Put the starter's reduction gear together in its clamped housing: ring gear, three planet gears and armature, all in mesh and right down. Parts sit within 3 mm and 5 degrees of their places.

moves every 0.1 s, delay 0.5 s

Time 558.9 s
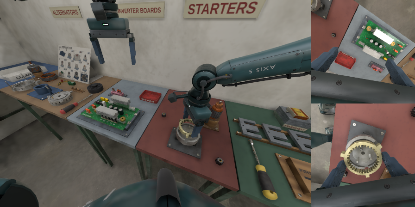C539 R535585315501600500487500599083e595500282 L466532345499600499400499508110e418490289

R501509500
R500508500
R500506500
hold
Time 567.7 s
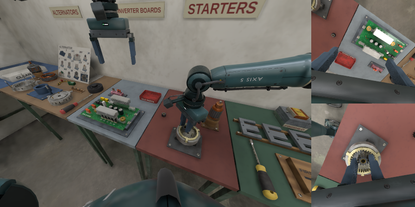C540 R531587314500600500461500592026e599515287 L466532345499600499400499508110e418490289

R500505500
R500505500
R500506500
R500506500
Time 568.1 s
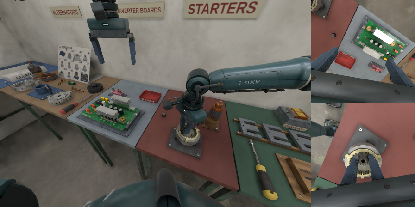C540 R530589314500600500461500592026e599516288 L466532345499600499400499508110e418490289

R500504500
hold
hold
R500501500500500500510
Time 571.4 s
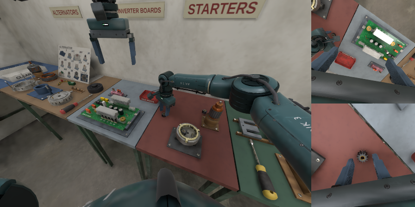C539 R513607357500600500443500582042e563537303 L466532345499600499400499508110e418490289

hold
hold
R500500500500499500490
hold
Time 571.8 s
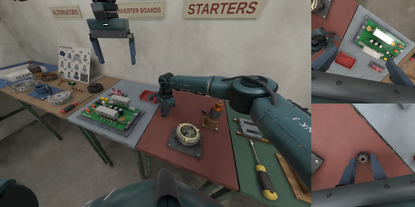C539 R513609357500600500443500582032e563538303 L466532345499600499400499508110e418490289

hold
hold
R500499500
R500495499
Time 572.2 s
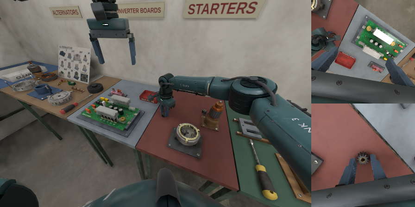C539 R513610357500600500443500582032e563538303 L466532345499600499400499508110e418490289

R501489498500501500500
R505480491500502500500
R510473483500502500500e523476496
R515470474499504500500e531471492
R519470467499505500500
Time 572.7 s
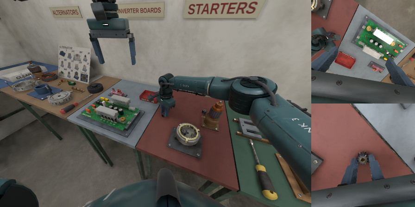C540 R513609357500600500442500581026e563538303 L466532345499600499400499508110e418490289

R521473463499506500500
R522475461499506500500
R522478460499506500500
R523482459499506499500
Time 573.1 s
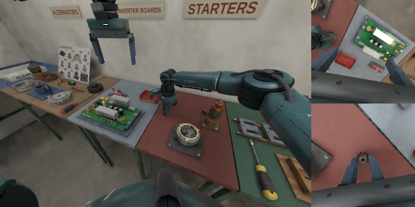C540 R516600352500600501444499583026e573528301 L466532345499600499400499508110e418490289

R524487459499506499500
R523491460500505500500
R520497465500504500500
R516501472499503500500
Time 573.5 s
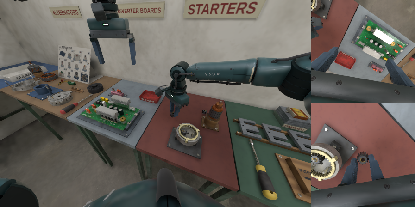C540 R525588336499600500452499588026e590519294 L466532345499600499400500508110e418490289

R510503481e512498489
R506503489
R503502495
R501501499
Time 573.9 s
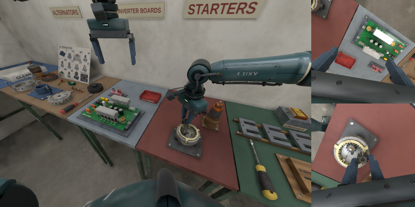C539 R535583318500600501459499591026e603515284 L466532345499600499400500508110e418490289

hold
hold
hold
R500502500
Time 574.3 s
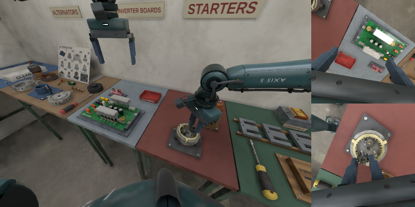C539 R539584311500600500461500592026e607515281 L466532345499600499400500508110e418490289

R501504500
R501505500
R500505500
R500505500
R500505500
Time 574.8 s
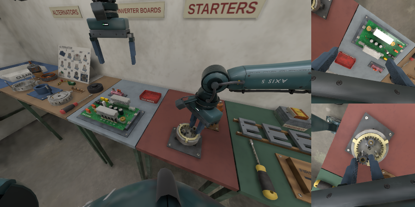C539 R540585311500600500461500592026e607515281 L466532345499600499400499508110e418490289

R500505500
R500505500
R500505500
R499505500
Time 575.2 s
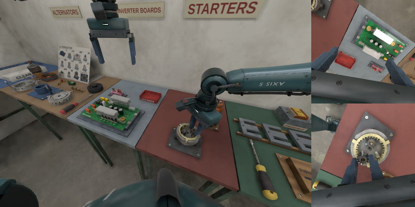C539 R540587311500600500461500592026e607516281 L466532345499600499400499508110e418490289

R500505500
R500505500
R500505500
R500505500
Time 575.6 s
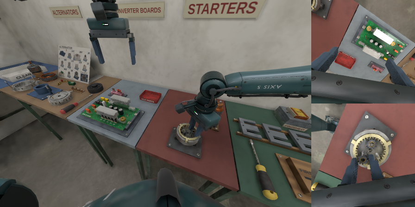C539 R540589311500600500461500592026e607517282 L466532345499600499400499508110e418490289

hold
hold
R500501500500500500510
R500501500500500500507
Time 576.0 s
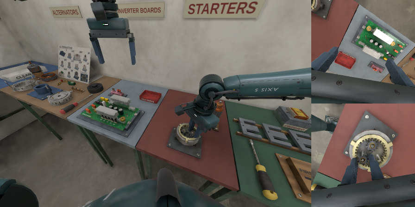C539 R540592311500600500461500592026e607518282 L466532345499600499400499508110e418490289

hold
hold
R500499500
R500494500
R500486502
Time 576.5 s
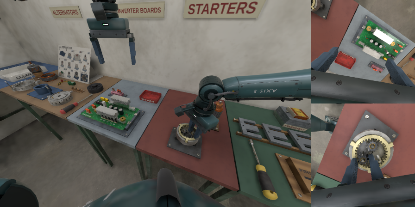C539 R540592311500600500461500592033e607519283 L466532345499600499400499508110e418490289

R501477510500498500500
R502470521500496500509
R505472533500494500500e492490503
R509478543500492500500e490494506
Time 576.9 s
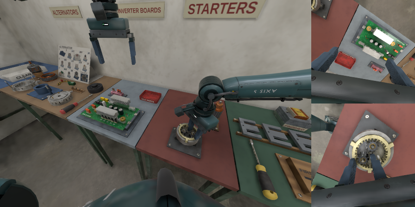C540 R540591311500600500461500592033e607518282 L466532345499600499400499508110e418490289

R515487548500490500500e489501509
R520494549500490500500
R526500547501490499500
R529505544501490499500
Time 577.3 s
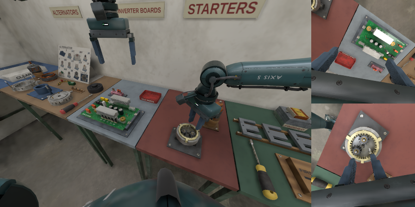C539 R541580320500600500456500590042e605515282 L466532345499600499400499508110e418490289

R532512541501490500500
R535517537501490500500
R537524532501490500500
R536529527500490499500
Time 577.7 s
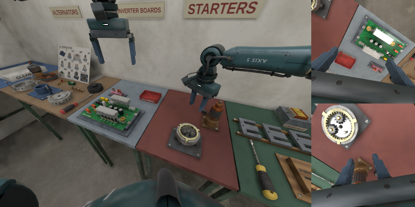C540 R549576341500600499443500582042e601517286 L466532345499600499400499508110e418490289

R532536521500490499500
R527540515501490500500
R519539509501493500500
R511534505501496499500
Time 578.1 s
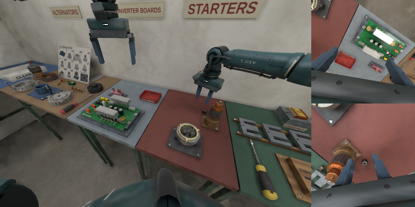C539 R564583357499600500431500573042e599524290 L466532345499600499400499508110e418490289

R504524502
R501515500
R500507500500500500500
R500502500
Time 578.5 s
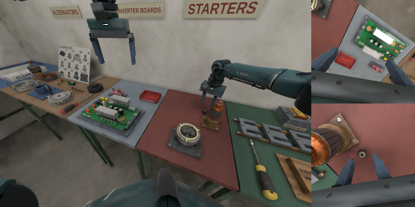C540 R576599364500600500422500563042e597534293 L466532345499600499400499508110e418490289

hold
hold
R500503500500499500496
R500507501500499500490
